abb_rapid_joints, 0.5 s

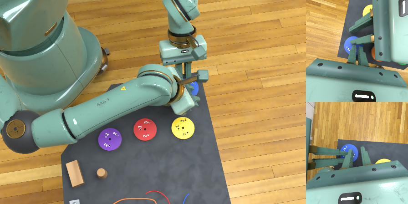R joints 112 19 -80 79 -116 76 -23, 700 21 23, 26 49 -83, 88 -47 0, 23. L joints 108 28 -73 99 -135 92 -2, 661 38 28, 36 -34 -87, -69 -72 0, 8. Torso joints 62. Camera 810 -320 849, -20 30 -93, 81 58 1
T_ROB_R: MoveAbsJ [111.8,18.5,-79.6,79.4,-115.9,76.3,-23.2], vmax, fine, tool0;
T_ROB_R: g_MoveTo 23.5;
T_ROB_L: MoveAbsJ [107.6,27.8,-73.2,99.1,-135.5,91.9,-1.6], vmax, fine, tool0;
T_ROB_L: g_MoveTo 8.1;
Set_torso [61.6];

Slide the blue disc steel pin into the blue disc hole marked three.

T_ROB_R: MoveAbsJ [111.2,18.2,-80.2,79.0,-116.3,76.1,-23.2], vmax, fine, tool0;
T_ROB_R: g_MoveTo 23.6;
T_ROB_L: MoveAbsJ [107.9,27.6,-73.0,98.1,-134.8,92.0,-2.4], vmax, fine, tool0;
T_ROB_L: g_MoveTo 0.1;
Set_torso [60.2];
